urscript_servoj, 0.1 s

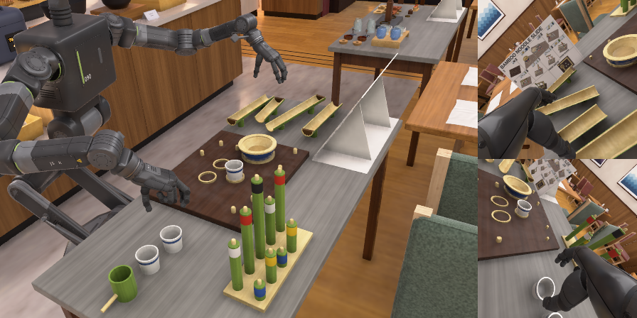R joints 46 70 -39 91 86 -58 -18, 508 -415 133, 0 0 -100, 88 47 0, 72, tips 15 3 125, 24 90 125, 6 90 125, -10 40 66, -21 39 60. L joints 60 47 -35 77 64 -74 -7, 609 353 175, 0 0 -100, -93 36 0, 96, tips 15 12 123, 21 -106 124, 4 -106 125, -13 -107 122, -28 -104 102. Torso joints 255. Base. Camera 960 -1163 801, -26 80 -54, 96 27 -6
servoj([0.7961, 1.2280, -0.6829, 1.5877, 1.5014, -1.0193, -0.3082]) # right
rq_move(64) # right
set_thumb([0.015, 0.003, 0.125]) # right
set_index([0.024, 0.090, 0.125]) # right
set_middle([0.006, 0.090, 0.125]) # right
set_ring([-0.010, 0.040, 0.066]) # right
set_little([-0.021, 0.039, 0.060]) # right
servoj([1.0445, 0.8151, -0.6046, 1.3434, 1.1199, -1.2840, -0.1277]) # left
rq_move(0) # left
set_thumb([0.015, 0.012, 0.123]) # left
set_index([0.021, -0.106, 0.124]) # left
set_middle([0.004, -0.106, 0.125]) # left
set_ring([-0.013, -0.107, 0.122]) # left
set_little([-0.028, -0.104, 0.102]) # left
set_torso([0.255])
set_base([0.000, 0.000, 0.0000])

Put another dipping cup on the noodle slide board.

servoj([0.7193, 1.2601, -0.6451, 1.4219, 1.6676, -0.9982, -0.5949]) # right
set_thumb([0.015, 0.004, 0.125]) # right
set_base([0.000, 0.000, -0.0001])
